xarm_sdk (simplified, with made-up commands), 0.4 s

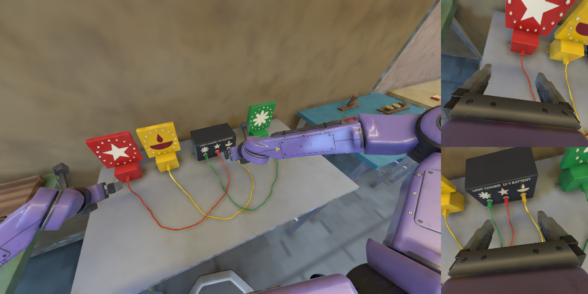R 559 -144 952, 68 14 -72, 21 -98 0, 94. L 456 346 951, 66 13 -74, 20 -98 0, 94. Base. Head -9 44. Camera 131 -13 1412, 71 -12 -70, -16 -99 0
right.set_servo_cartesian([559.5, -143.7, 952.2, 179.7, -44.0, 12.2])
right.set_gripper_position(850)
left.set_servo_cartesian([455.6, 345.9, 950.6, 179.8, -42.0, 11.7])
left.set_gripper_position(850)
base.move(0.0, 0.0, 0.0)
head.move(-9.4, 44.1)

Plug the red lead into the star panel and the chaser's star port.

finish()
